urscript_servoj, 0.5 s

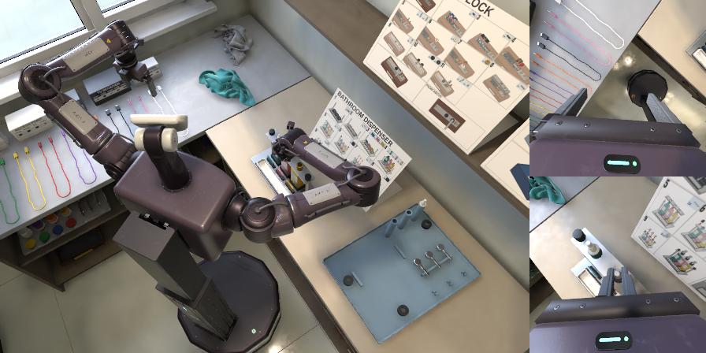R joints 89 48 -105 118 -51 -34 132, 514 -108 955, 55 18 -82, 31 -95 0, 13. L joints -1 136 1 104 -74 44 112, 399 444 1180, 0 0 -100, 0 -100 0, 110. Torso joints 767. Base. Camera -271 -475 2190, 44 28 -86, 44 -89 -6
servoj([1.5600, 0.8389, -1.8263, 2.0646, -0.8914, -0.5882, 2.3028]) # right
rq_move(226) # right
servoj([-0.0217, 2.3775, 0.0132, 1.8207, -1.2996, 0.7708, 1.9475]) # left
rq_move(0) # left
set_torso([0.767])
set_base([0.000, 0.000, 0.0000])

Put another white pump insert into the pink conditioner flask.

servoj([1.5571, 0.8361, -1.8283, 2.0621, -0.8885, -0.5915, 2.3010]) # right
rq_move(200) # right
servoj([-0.0235, 2.3779, 0.0141, 1.8196, -1.2993, 0.7713, 1.9476]) # left
set_base([0.000, 0.000, 0.0002])
